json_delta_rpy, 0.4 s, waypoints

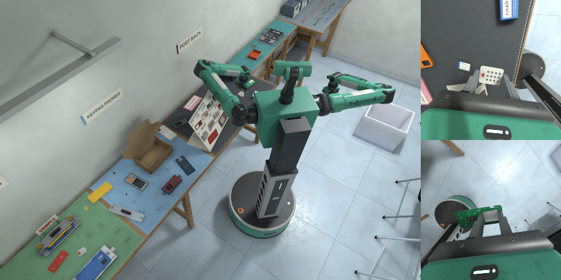R 415 -533 116, 0 1 -100, 12 -99 -1, 32. L 557 107 150, 2 0 -100, -78 -62 -1, 52. Base. Camera -985 559 1622, 61 -8 -79, -15 -99 -2

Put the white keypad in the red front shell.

{"right": {"position": {"x": -0.2, "y": -0.2, "z": 0.4}, "grip": 0.27}, "left": {"position": {"x": -115.2, "y": 6.4, "z": 52.8}, "rotation": {"roll": 0.2, "pitch": 0.4, "yaw": -27.6}, "grip": 0.45}, "base": {"forward": -0.1, "left": 0.0, "turn_left": 0.0}}
